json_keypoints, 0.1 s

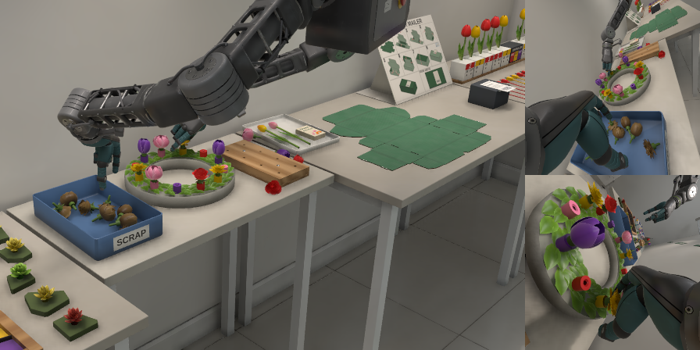R 510 -54 66, 57 -1 -82, 1 100 0, 37, tips 15 11 125, 15 83 126, 6 43 74, -10 40 66. L 418 398 166, 0 -1 -100, -32 95 -1, 48, tips 15 -4 124, 15 -89 125, 6 -44 74, -10 -41 66. Base. Camera -508 1560 866, 38 -82 -43, -90 -44 4
{"right": {"points": [441.4, -52.9, 164.6, 509.5, -82.3, 66.1, 509.9, -25.0, 65.9], "thumb": [15.2, 10.7, 124.6], "index": [14.9, 82.9, 125.8], "middle": [6.3, 43.2, 73.8], "ring": [-9.8, 40.2, 66.1]}, "left": {"points": [417.8, 398.6, 286.4, 407.3, 429.8, 166.2, 428.8, 365.7, 166.6], "thumb": [14.8, -3.7, 124.3], "index": [15.1, -89.2, 125.0], "middle": [6.4, -43.6, 73.9], "ring": [-9.8, -40.5, 65.6]}, "base": [0.0, 0.0, 0.000]}

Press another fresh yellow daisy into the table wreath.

{"right": {"points": [438.9, -52.8, 153.2, 507.6, -82.4, 55.1, 508.0, -24.9, 54.9], "thumb": [15.2, 10.0, 124.5], "index": [14.9, 82.7, 125.8], "middle": [6.3, 43.2, 74.0], "ring": [-9.8, 40.6, 66.0]}, "left": {"points": [417.7, 398.9, 286.5, 407.2, 430.2, 166.3, 428.6, 366.1, 166.7], "thumb": [14.8, -3.3, 124.3], "index": [15.2, -89.9, 125.7], "middle": [6.5, -43.6, 73.8], "ring": [-9.8, -40.2, 65.4]}, "base": [-0.1, 0.0, 0.000]}
